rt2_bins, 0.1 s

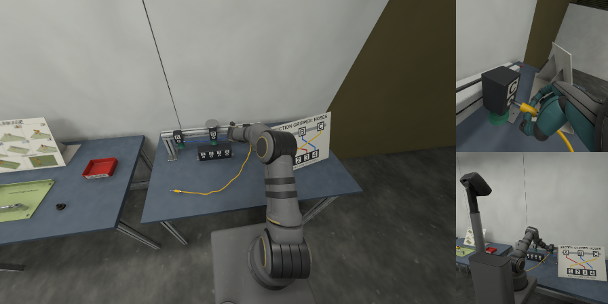R 636 -73 160, 49 -5 -87, 1 -100 6, 4, tips 16 25 91, 17 46 92, 5 38 53. Base. Head -9 49. Camera 17 147 783, 65 -10 -75, -15 -99 0

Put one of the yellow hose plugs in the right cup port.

0 128 128 128 128 128 128 255 128 130 127 128 126 126 128 128 128 128 128 128 128 128
